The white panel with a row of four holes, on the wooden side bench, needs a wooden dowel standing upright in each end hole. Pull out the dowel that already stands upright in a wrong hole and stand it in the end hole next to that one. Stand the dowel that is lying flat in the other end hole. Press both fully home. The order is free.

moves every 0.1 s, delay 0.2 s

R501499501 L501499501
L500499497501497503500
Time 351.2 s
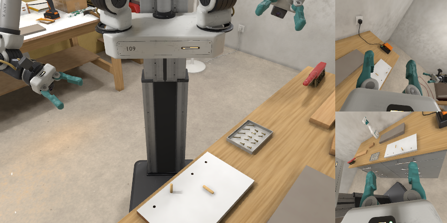C536 R435600406588538470458530415072e414514456 L556547396460528413409474534072e539490495

L500500489504492508500
L498502479507486514500
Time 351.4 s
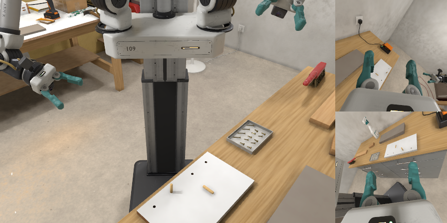C536 R435600406588538470458530415072e414514456 L556547396460528413409474533072e540490495

L495505471509481519500
R500499501 L489510467510478522500
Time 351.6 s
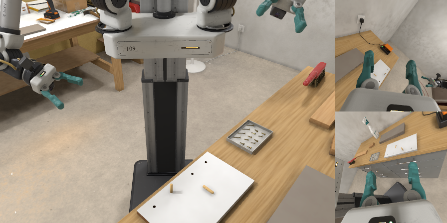C536 R435600406588538470458530415072e414514456 L556547392464529411410467526072e540490495

L484516467510477523500
L478523470511477524500
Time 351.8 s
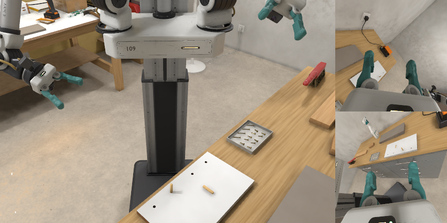C536 R435600406588538470458530415072e414514456 L555549386472530409413453512072e540490493

L472530475511477524462
L467536482511477523500
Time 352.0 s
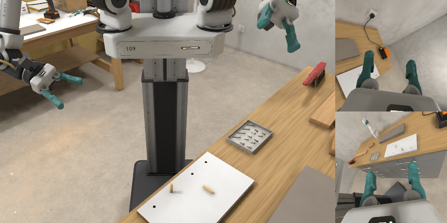C536 R435600406588538470458530415072e414514456 L551552379481533408421439495072e541490489

L465541488511477523500
L465544495511478522500
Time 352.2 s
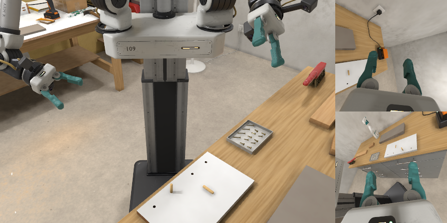C536 R435600406588538470458530415072e414514456 L545559373489538408434428478046e542491484

L467546501511478522500
L469549506512478522500
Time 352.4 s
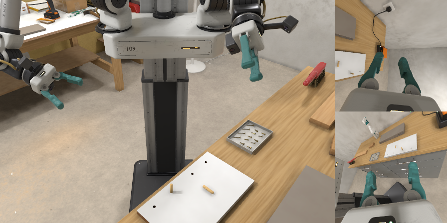C536 R435600406588538470458530415072e414514456 L538567371497544410451421463034e541492478

L472550510512478523500
L475549513511478523500
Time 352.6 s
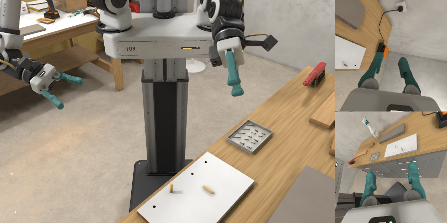C536 R435600406588538470458530415072e414514456 L531577371503550414470418451034e540494472

L478548516511477523500
L480547517511477523500
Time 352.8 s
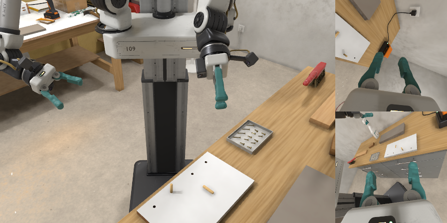C536 R435600406588538470458530415072e414513456 L526587373507558419491419442034e537496465

L482546518512477524500
L483544515512478524500
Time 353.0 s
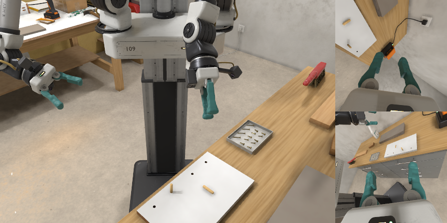C536 R435600406588538470458530415072e414513456 L521597376510565425513424436034e534499460

L483542509511478524500e500521473
L483541502511478523500e502525472
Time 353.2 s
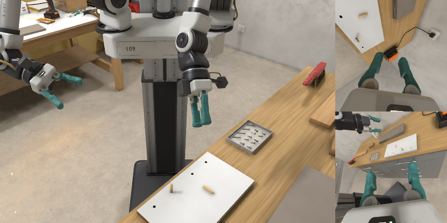C536 R435600406588538470458530415072e414513456 L517606379510573432536434434034e533503455

L482540498511478523500e502527472
L482539495511478524500e503529474
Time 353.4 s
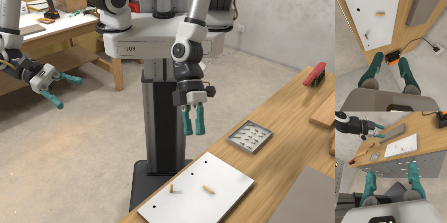C536 R435600406588538470458530415072e414513456 L513615380508579439556446437034e532507450

L483536494511478524500e505529476
L486533494511478524500e508530478
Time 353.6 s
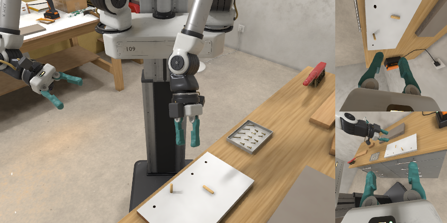C536 R435600406588538470458530415072e414514456 L510623379504585447573461443034e532512444

L487531494511478523500e511530480
L490528494508484518500
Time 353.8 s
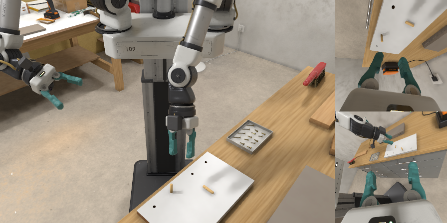C536 R435600406588538470458531415072e414514456 L506631378498589454586478453034e533518439

L493524493
L497516494500498503500
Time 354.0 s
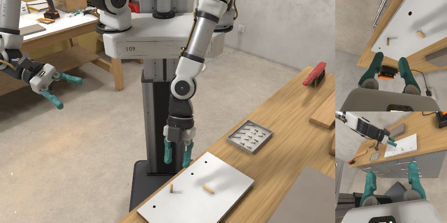C536 R435600406588538470458530415072e414513456 L503637377491591460594495466034e535524435

L498510496
L500504498
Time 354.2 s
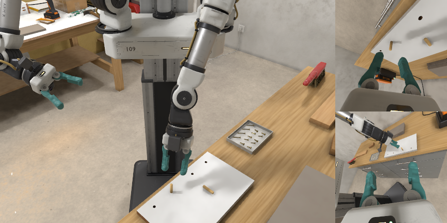C536 R435600406588538470458531415072e414513456 L502642375488591461595500470034e535529432

L500502500
hold
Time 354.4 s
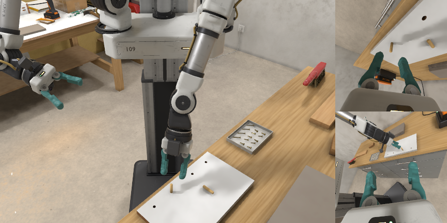C536 R435600406588538470458531415072e414513456 L501644374488591461595500470034e535532431

hold
hold
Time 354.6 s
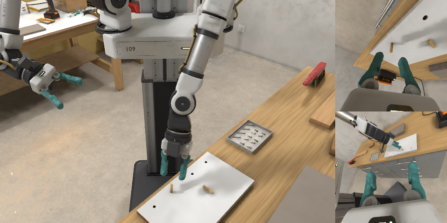C536 R435600406588538470458530415072e414513456 L501644374487591461595500470034e535533431

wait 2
L502499502
L502498503
hold
